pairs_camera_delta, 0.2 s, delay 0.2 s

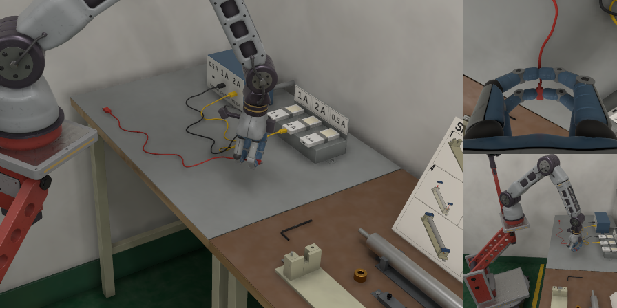R 43 21 1927, -9 84 54, 32 -49 81, 0, tips 19 -6 131, 18 5 131, -18 11 130, -18 -12 130. Base. Camera 1096, 2 -85 -52

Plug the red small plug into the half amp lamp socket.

position x=+48 y=-29 z=+48 rotation rx=+0.7 ry=-24.2 rz=-13.2 grip=+1 thumb thumb_x=+0 thumb_y=+20 thumb_z=-17 index index_x=+0 index_y=-28 index_z=-24 middle middle_x=+0 middle_y=-27 middle_z=-20 ring ring_x=+0 ring_y=+27 ring_z=-20 | base forward=+0 left=+0 turn_left=+0.0
